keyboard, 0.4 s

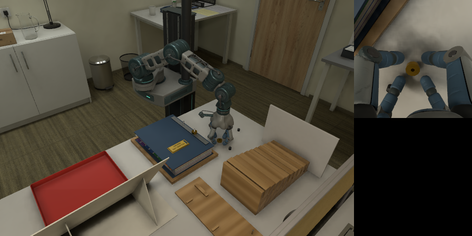R 202 827 953, 0 100 0, 80 0 60, 47, tips 0 -33 157, 33 0 157, 0 33 157, -33 0 157. Base. Camera 1597, 0 59 81, 100 1 0

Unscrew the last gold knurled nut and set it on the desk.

> a4 r22 e3 x7 thumb 0 4 -1 index -7 0 -2 middle 0 -5 -2 ring 6 0 -2
